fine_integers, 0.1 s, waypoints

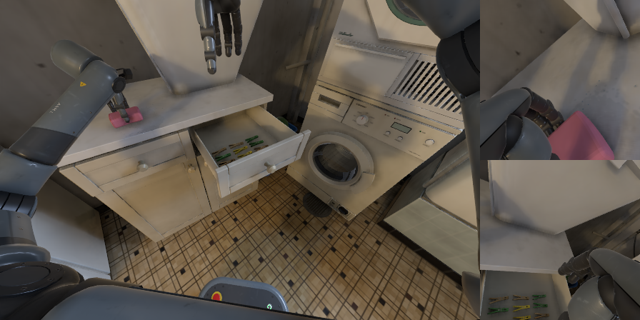R 512 103 420, 0 0 -100, 100 0 0, 96, tips 17 -13 122, 29 106 124, 6 107 125, -18 107 121. L 600 496 204, -2 0 -100, -79 -61 1, 48, tips 17 -10 124, 26 -75 125, 6 -73 125, -15 -69 122. Camera 128 10 522, 67 8 -74, 12 -99 0
51207,10310,41958,22203,22220,10,9600,1682,-1268,12194,2905,10594,12350,560,10698,12462,-1797,10677,12109,60027,49559,20377,28130,-13896,-258,4815,1747,-977,12402,2612,-7548,12522,560,-7337,12474,-1457,-6941,12169

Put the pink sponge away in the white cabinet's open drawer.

51275,10336,41930,22218,22225,-9,9600,1682,-1267,12195,2905,10594,12350,560,10697,12462,-1797,10676,12109,66464,51248,20180,28168,-13896,-247,3183,1695,-1632,12388,2606,-7269,12475,560,-7203,12446,-1474,-6720,12126
